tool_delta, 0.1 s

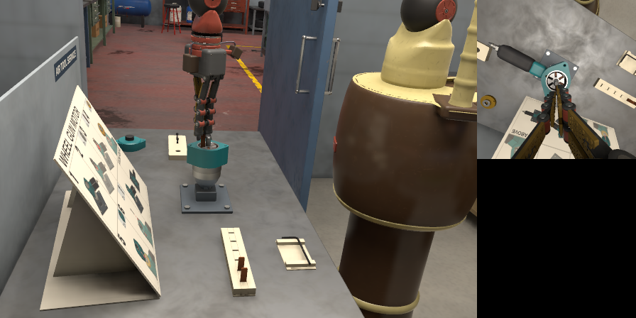R -59 333 974, 0 100 -1, 63 -1 -77, 2. Base. Camera 527, 3 39 92, 100 -8 0

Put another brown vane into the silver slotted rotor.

R500500506500500500498 B500500500
